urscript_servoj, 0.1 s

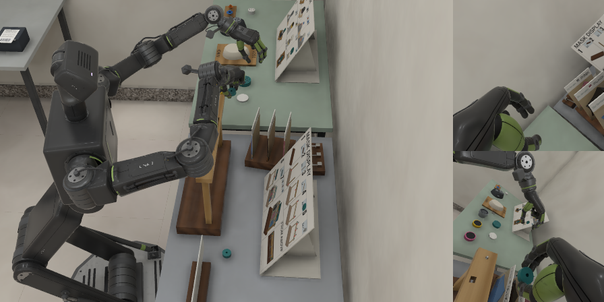R joints 101 3 -78 79 78 -60 21, 504 178 352, 17 12 -98, 50 84 19, 22, tips 15 28 124, 23 64 125, 7 65 125, -10 43 56, -22 42 51. L joints 68 56 -34 68 90 -68 -29, 621 405 309, 29 -17 -94, -82 47 -34, 37, tips 15 -21 125, 24 -73 126, 7 -72 125, -10 -40 66, -22 -39 60. Torso joints 389. Base. Camera 349 -1261 1508, 6 71 -71, 99 -12 -4
servoj([1.7628, 0.0563, -1.3661, 1.3834, 1.3633, -1.0432, 0.3641]) # right
rq_move(197) # right
set_thumb([0.015, 0.028, 0.124]) # right
set_index([0.023, 0.064, 0.125]) # right
set_middle([0.007, 0.065, 0.125]) # right
set_ring([-0.010, 0.043, 0.056]) # right
set_little([-0.022, 0.042, 0.051]) # right
servoj([1.1841, 0.9737, -0.5990, 1.1852, 1.5641, -1.1812, -0.5141]) # left
rq_move(158) # left
set_thumb([0.015, -0.021, 0.125]) # left
set_index([0.024, -0.073, 0.126]) # left
set_middle([0.007, -0.072, 0.125]) # left
set_ring([-0.010, -0.040, 0.066]) # left
set_little([-0.022, -0.039, 0.060]) # left
set_torso([0.389])
set_base([0.000, 0.000, 0.0000])

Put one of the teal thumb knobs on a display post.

servoj([1.8290, -0.0767, -1.4345, 1.2773, 1.4809, -1.0695, 0.3999]) # right
rq_move(237) # right
set_thumb([0.015, 0.039, 0.122]) # right
set_index([0.023, 0.059, 0.123]) # right
set_middle([0.006, 0.059, 0.122]) # right
set_little([-0.021, 0.042, 0.052]) # right
servoj([1.1803, 0.9743, -0.5989, 1.1866, 1.5644, -1.1784, -0.5148]) # left
set_middle([0.007, -0.073, 0.125]) # left
set_ring([-0.010, -0.041, 0.066]) # left
set_little([-0.021, -0.039, 0.060]) # left
set_torso([0.391])
set_base([0.000, 0.000, 0.0002])
